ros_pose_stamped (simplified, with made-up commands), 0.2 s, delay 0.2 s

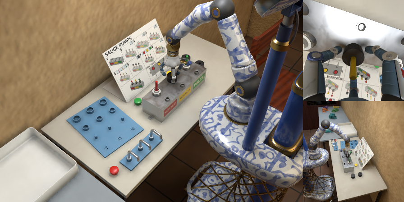R 484 -31 934, 1 0 -100, 25 97 0, 66, tips 0 -41 147, 36 21 147, -35 21 146. Base. Camera -317 1070 2153, 45 -53 -72, -77 -64 -1
pose: {position: {x: 0.4838, y: -0.0308, z: 0.9336}, orientation: {x: 0.124, y: 0.992, z: -0.001, w: 0.003}}
gripper: {position: 0.0662}
thumb: {thumb_x: 0.0000, thumb_y: -0.0412, thumb_z: 0.1465}
index: {index_x: 0.0358, index_y: 0.0207, index_z: 0.1466}
middle: {middle_x: -0.0352, middle_y: 0.0207, middle_z: 0.1463}
base: {forward: 0.0000, left: 0.0000, turn_left: 0.000}

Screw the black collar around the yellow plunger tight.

pose: {position: {x: 0.4845, y: -0.0315, z: 0.9333}, orientation: {x: -0.357, y: 0.934, z: -0.003, w: -0.001}}
gripper: {position: 0.0667}
thumb: {thumb_x: 0.0000, thumb_y: -0.0420, thumb_z: 0.1466}
index: {index_x: 0.0357, index_y: 0.0201, index_z: 0.1466}
middle: {middle_x: -0.0347, middle_y: 0.0204, middle_z: 0.1462}
base: {forward: -0.0001, left: 0.0000, turn_left: 0.000}
